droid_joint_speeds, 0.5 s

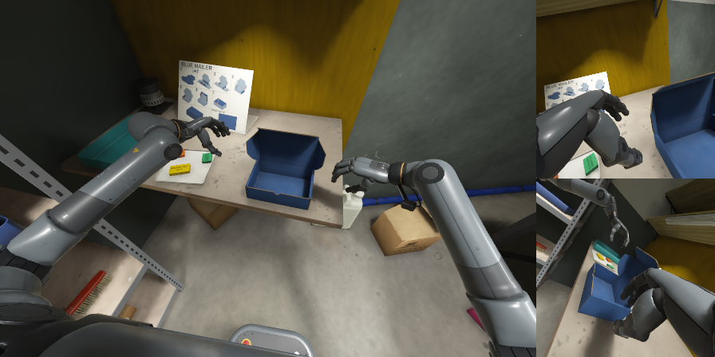R joints 12 40 -6 112 84 -64 -40, 560 -166 988, 20 38 -90, 41 81 43, 38, tips 17 19 123, 26 74 125, 6 74 125, -15 74 121. L joints 14 58 -13 117 55 -47 41, 621 237 1059, 22 -47 -85, -96 3 -27, 65, tips 17 -6 124, 27 -88 124, 6 -88 125, -16 -88 121. Torso joints 704. Base. Head 8 48. Camera 129 11 1457, 66 9 -74, 14 -99 0

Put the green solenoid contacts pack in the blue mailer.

[-0.01, 0.00, 0.01, 0.02, 0.00, 0.00, 0.01, 0.60, 0.000, 0.000, 0.000, 0.000, 0.000, 0.000, 0.000, 0.000, 0.000, 0.000, 0.000, 0.000, -0.02, 0.01, 0.01, 0.02, 0.00, 0.00, 0.01, 0.32, 0.000, 0.000, 0.000, 0.000, 0.000, 0.000, 0.000, 0.000, 0.000, 0.000, 0.000, 0.000, 0.000, 0.105, 0.000, 0.000, 0.00, 0.00]
